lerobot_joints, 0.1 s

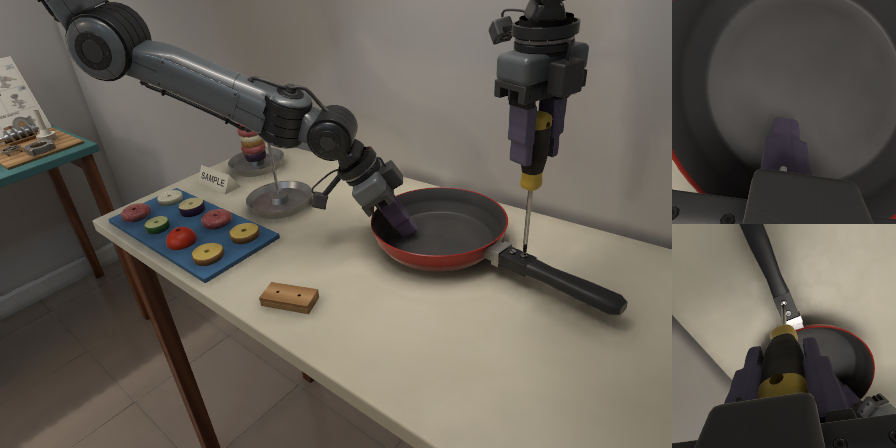R joints 88 41 -124 86 -54 1 -127, 497 -308 207, 0 0 -100, -99 13 0, 33. L joints 13 -7 -44 54 -2 -37 7, 455 -103 21, 39 -33 -86, -65 -76 0, 0. Torso joints 694. Base. Camera -15 -672 475, 43 74 -51, 82 -56 -12
{"right_j1.pos": 88.0, "right_j2.pos": 40.8, "right_j3.pos": -124.5, "right_j4.pos": 85.9, "right_j5.pos": -54.4, "right_j6.pos": 1.0, "right_j7.pos": -126.5, "right_grip.pos": 35, "left_j1.pos": 12.9, "left_j2.pos": -6.6, "left_j3.pos": -44.3, "left_j4.pos": 53.9, "left_j5.pos": -1.9, "left_j6.pos": -37.1, "left_j7.pos": 6.8, "left_grip.pos": 0, "t1.pos": 693.6, "forward.pos": 0.0, "left.pos": 0.0, "turn_left.pos": 0.0}

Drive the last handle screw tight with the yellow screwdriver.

{"right_j1.pos": 88.6, "right_j2.pos": 40.1, "right_j3.pos": -126.2, "right_j4.pos": 86.0, "right_j5.pos": -53.1, "right_j6.pos": 1.4, "right_j7.pos": -135.8, "right_grip.pos": 24, "left_j1.pos": 13.0, "left_j2.pos": -6.8, "left_j3.pos": -44.4, "left_j4.pos": 52.9, "left_j5.pos": -1.9, "left_j6.pos": -36.8, "left_j7.pos": 6.8, "left_grip.pos": 0, "t1.pos": 693.2, "forward.pos": -0.2, "left.pos": 0.2, "turn_left.pos": 0.0}
